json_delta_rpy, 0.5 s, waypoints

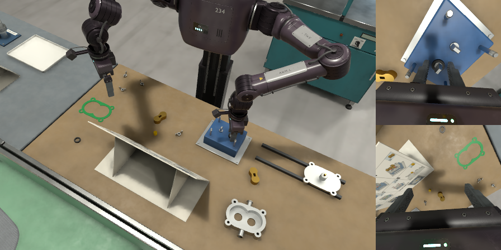R 503 -261 311, 0 0 -100, -68 -73 0, 110. L 362 212 72, 0 0 -100, -92 -38 0, 38. Base. Camera 1157 257 1088, -59 -18 -78, -36 93 5

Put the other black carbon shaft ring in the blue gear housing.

{"right": {"position": {"x": 25.4, "y": -35.9, "z": -65.2}, "rotation": {"roll": 0.2, "pitch": -0.1, "yaw": 1.5}, "grip": 0.64}, "left": {"position": {"x": 9.7, "y": 3.4, "z": 61.3}, "rotation": {"roll": -0.1, "pitch": 0.0, "yaw": 1.9}}, "base": {"forward": 0.0, "left": -0.1, "turn_left": 0.0}}
